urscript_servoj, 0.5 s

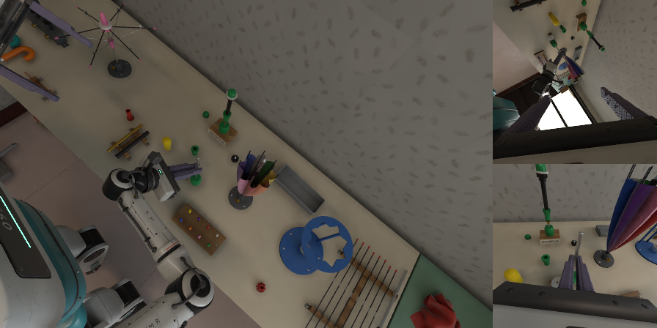R joints 50 7 -89 99 -5 -98 93, 508 14 122, 81 -10 -57, -12 -99 0, 7. L joints -16 51 52 129 -59 81 -62, 350 270 410, 47 -81 -35, 85 30 43, 128. Torso joints 388. Base. Camera 302 -236 935, 39 19 -90, 75 -63 19
servoj([0.8729, 0.1261, -1.5555, 1.7307, -0.0818, -1.7041, 1.6256]) # right
rq_move(242) # right
servoj([-0.2746, 0.8959, 0.9043, 2.2473, -1.0262, 1.4076, -1.0774]) # left
rq_move(0) # left
set_torso([0.388])
set_base([0.000, 0.000, 0.0000])

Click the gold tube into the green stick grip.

servoj([0.8714, 0.1240, -1.5555, 1.7393, -0.0825, -1.7148, 1.6246]) # right
rq_move(172) # right
servoj([-0.2676, 0.9063, 0.8893, 2.2325, -1.0173, 1.4063, -1.0815]) # left
